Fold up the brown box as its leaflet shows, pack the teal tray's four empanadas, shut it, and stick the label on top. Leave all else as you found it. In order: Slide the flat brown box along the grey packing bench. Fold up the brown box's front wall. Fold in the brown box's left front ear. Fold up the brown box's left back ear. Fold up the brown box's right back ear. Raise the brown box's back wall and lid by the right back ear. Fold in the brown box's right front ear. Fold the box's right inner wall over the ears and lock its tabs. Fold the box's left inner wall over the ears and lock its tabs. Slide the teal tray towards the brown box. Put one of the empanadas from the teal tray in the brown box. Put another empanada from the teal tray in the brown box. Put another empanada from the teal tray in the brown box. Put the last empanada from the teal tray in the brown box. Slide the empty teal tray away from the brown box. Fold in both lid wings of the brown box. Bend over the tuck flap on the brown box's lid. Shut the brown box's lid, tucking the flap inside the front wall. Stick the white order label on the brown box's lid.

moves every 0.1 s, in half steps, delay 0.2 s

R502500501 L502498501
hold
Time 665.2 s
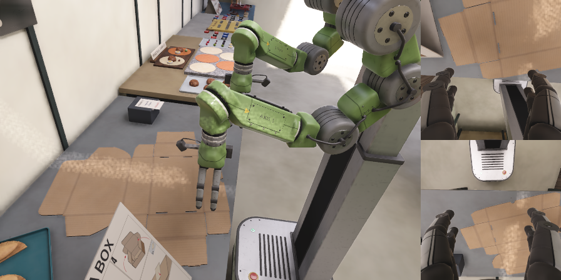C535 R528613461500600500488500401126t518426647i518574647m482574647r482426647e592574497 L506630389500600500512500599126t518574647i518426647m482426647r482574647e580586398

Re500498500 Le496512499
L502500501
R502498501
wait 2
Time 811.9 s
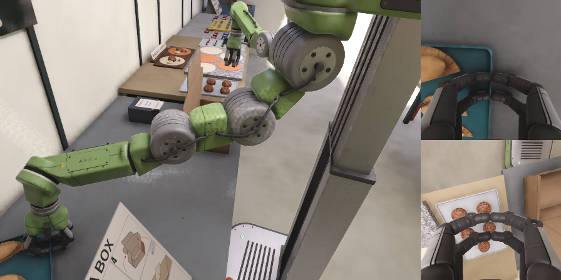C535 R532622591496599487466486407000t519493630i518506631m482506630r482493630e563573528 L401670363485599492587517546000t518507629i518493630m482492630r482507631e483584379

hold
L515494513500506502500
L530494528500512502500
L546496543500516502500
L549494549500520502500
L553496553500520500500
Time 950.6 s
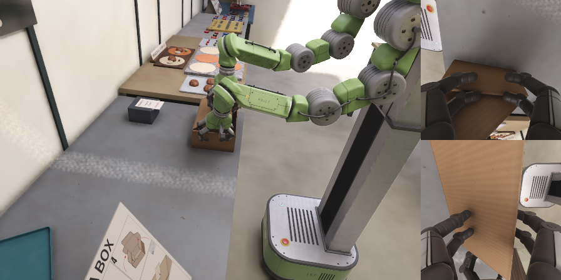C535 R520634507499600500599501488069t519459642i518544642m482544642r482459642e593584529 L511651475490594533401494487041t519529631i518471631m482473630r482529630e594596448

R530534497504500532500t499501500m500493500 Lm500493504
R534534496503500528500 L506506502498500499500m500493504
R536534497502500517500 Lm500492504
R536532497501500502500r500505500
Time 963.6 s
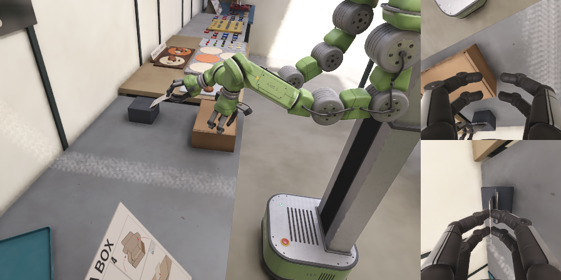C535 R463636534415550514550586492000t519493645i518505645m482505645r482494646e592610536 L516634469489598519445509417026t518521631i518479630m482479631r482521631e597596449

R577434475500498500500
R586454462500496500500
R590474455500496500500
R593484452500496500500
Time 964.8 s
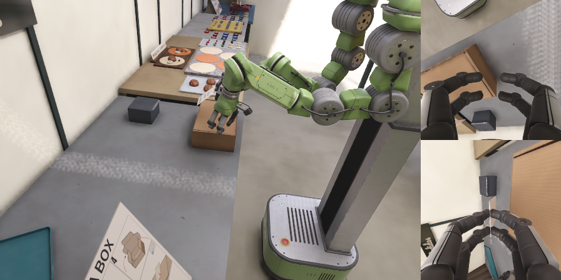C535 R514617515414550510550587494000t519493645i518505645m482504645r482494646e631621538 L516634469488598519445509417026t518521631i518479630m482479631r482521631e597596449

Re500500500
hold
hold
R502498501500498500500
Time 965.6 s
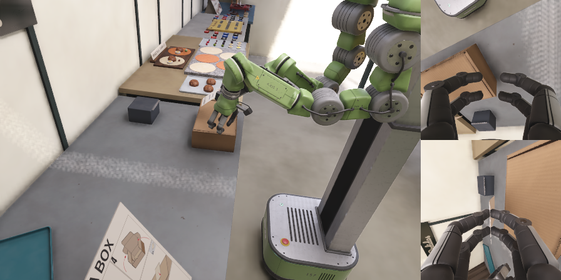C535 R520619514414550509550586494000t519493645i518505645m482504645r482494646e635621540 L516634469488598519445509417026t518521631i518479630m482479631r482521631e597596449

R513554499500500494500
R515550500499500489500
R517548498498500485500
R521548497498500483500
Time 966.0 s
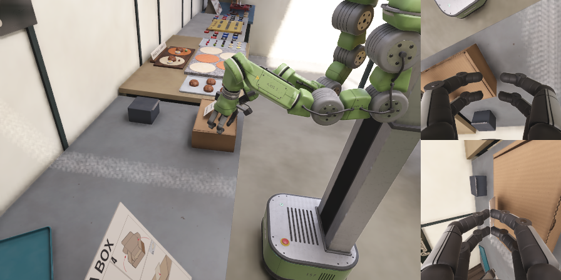C535 R522630514416553509552585494000t519493645i518505645m482504645r482494646e639623542 L516634469488598519445509417026t518521631i518479630m482479631r482521631e597596449

R521544497499500481500i500486493m500484492r500519490
R519544499497500481500
R515534500498500485500
R508518500498500491500
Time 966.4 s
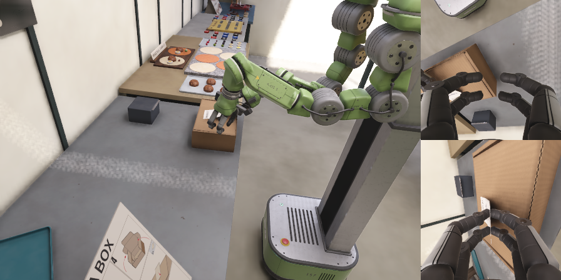C535 R526639514422561509561579494000t519493645i518505645m482505645r482494646e640623543 L516634469488598519445509417026t518521631i518479630m482479631r482521631e597596449

hold
hold
hold
L491504527495496488500t500494500i500505500m500505500r500495500
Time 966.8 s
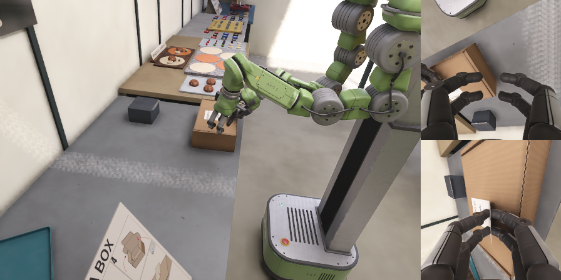C535 R527644514426567508567574492000t519493645i518505645m482505645r482494646e640623543 L516634469488598519445509417026t518521631i518479630m482479631r482521631e597596449

L478510552486492476500
L469512571481492470500m500505500r500495500
L469514572479492470500t500497500i500505500m500505500r500495500
L470514575481492470500t500498500i500505500m500504500r500495500
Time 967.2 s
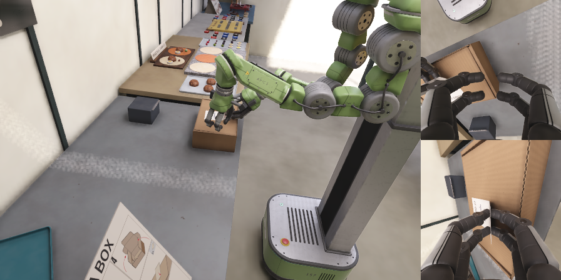C535 R527644514426567508567574492000t519493645i518505645m482505645r482494646e640623543 L514635475499599512449510415018t518516631i518483630m482483631r482517631e590593452

L474512578483492471500t500497500
Re498498499 L486512587487494478500t500500499i500502499m500503498r500497498e421454564
Re498496499 L496514596493496486500t500495496i500509495m500511494r500490494e444474564
L505520599498498491500t500500499i500502499m500502499r500498499
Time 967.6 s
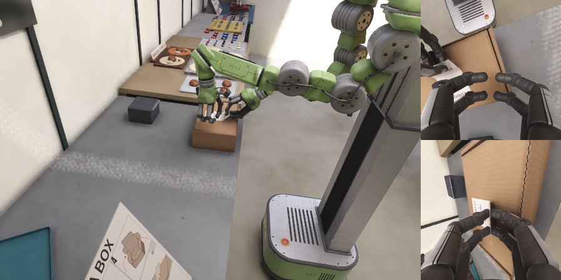C535 R527644514426567508567574492000t519493645i518505645m482505645r482494646e640623543 L508639490521598499456508411010t518513631i518488630m482487631r482512631e571580464

L509524591500500494500t500495498i500507497m500507497r500493497
L509534568501500496500t500501502i500496503m500495503r500505503
L506538541
L504534517t500502502
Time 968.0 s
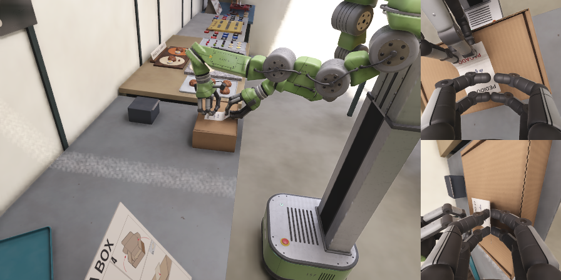C535 R527644514426567508567574492000t519493645i518505645m482505645r482494646e640622543 L509642507528596496457509410004t518511629i518492628m482492628r482508628e561574477

L503524505
L502514499
hold
Lr500503504
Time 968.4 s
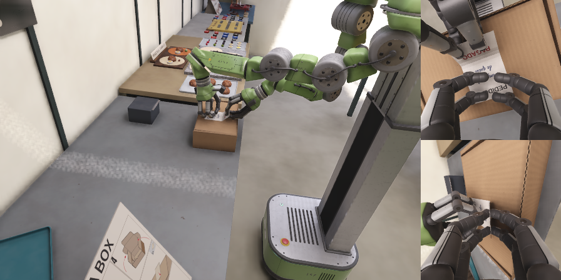C535 R527644514426567508567574493000t519493645i518505645m482505646r482494646e640622543 L509648513528596497457509410008t518512630i518489630m482489630r482510628e560575480

Lr500504504
Rt500509496i500490496m500488494r500514493 Lr500505505
Rt500503499i500496499m500496498r500505498 Lm500499502r500505506
Rt500499500i500501500m500501500r500499500 Lr500506506
Rt500499500m500501500r500499500 Lr500506507
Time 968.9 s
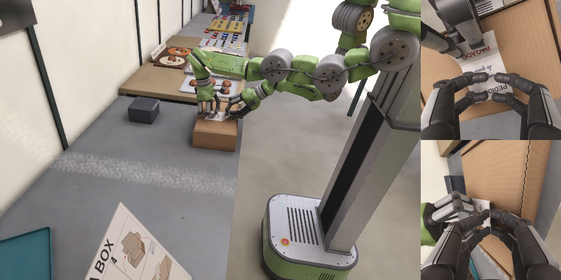C535 R527644514426567508567574493000t519493645i518505645m482505646r482494646e640622543 L509649513527596497457509410008t518512630i518488630m482488630r482510628e560576480

Rt500498500i500502500m500502500r500498500 Lr500507507
Rt500498500m500502500r500498500
Rt500494500i500507500m500507500r500493500 Lr500508507
Rt500491500i500510500m500513499r500490500 Lr500509507
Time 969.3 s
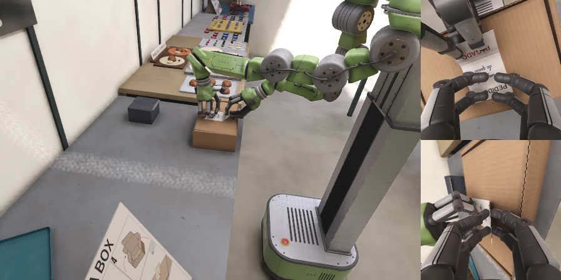C535 R527644514426567508567574492000t519491646i518507646m482507646r482492646e640622543 L509648513527596497457509410008t518512630i518488630m482488630r482509629e560576480

Ri500510500m500514499
Rt500495501i500507501m500511500 Lm500498501r500510507
Ri500505501m500510500r500497501
Ri500505501 Lr500511508
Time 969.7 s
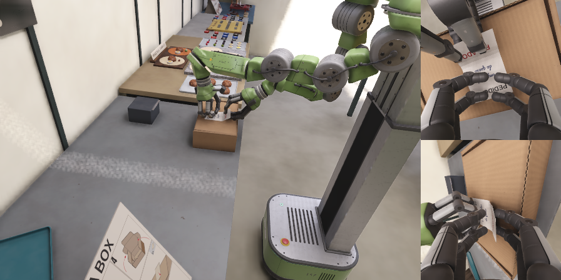C535 R527643514426567508566574492015t519483646i518514646m482515646r482484646e639622543 L509648513526596497457509410008t518512630i518488630m482488631r482509629e560576480

Rm500509501 Lr500511508
R504502499i500505501 Lr500512508
R504502499
R506500500 Lr500513508
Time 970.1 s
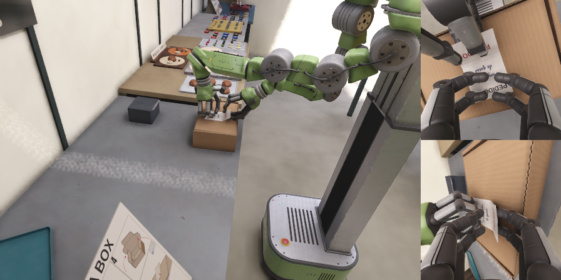C535 R527643514426567508566574492020t519481647i518517646m482518645r482481647e639622542 L509648513526596497457509410008t518512630i518488630m482487631r482510629e560576480

R511500499t500497500i500506501m500510501r500497500
R528496497t500496500i500507501m500510501r500496500 Lm500501500
R549490494i500507500 Lr500514509
R569480495 L507512496
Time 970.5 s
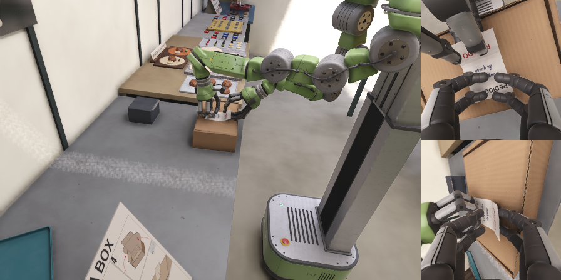C535 R527642514426567508566574492024t519481647i518521647m482522647r482481647e639622543 L509648513526596497457509410008t518512630i518488630m482487631r482510630e560576480

R576472501m500506499
R563464520501500496500i500499500m500498500
R553464536500500492500i500496500m500494500 Lm500500499r500513507
R543462548500500492500m500494500
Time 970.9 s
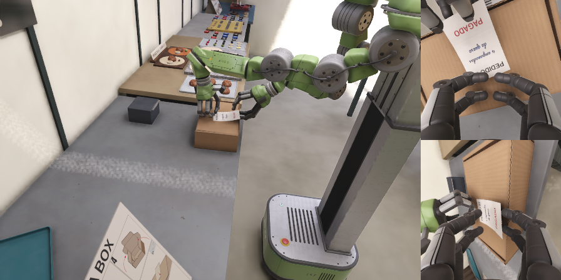C535 R539639513426567508566575492034t519477647i518527647m482530647r482477647e647621547 L509648514526597498457509410008t518512630i518488630m482488631r482512631e560576480

R540462554500500494500m500495500 Lr500512507
R534464552500500494500
R528470542500500494500
R518482525
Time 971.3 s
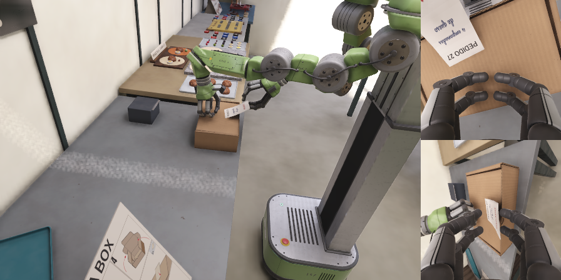C535 R549631523429570508570571492030t519477647i518524647m482524647r482477647e655618551 L509648514526597497457509410008t518512630i518488630m482488630r482512631e560575480

hold
hold
Rm500500499
hold
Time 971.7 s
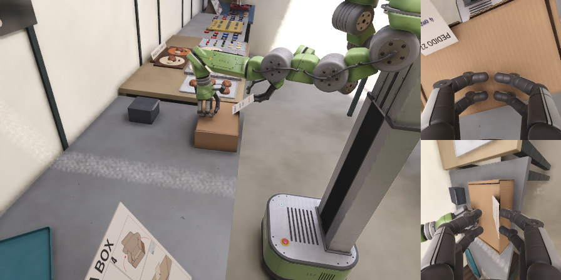C535 R553627529431572507571569492030t519477647i518523647m482523647r482477647e659616551 L509648514526597497457509410008t518512630i518488630m482488630r482513631e560575480

Rm500501499 Lr500511506
R499500498
hold
R499500498
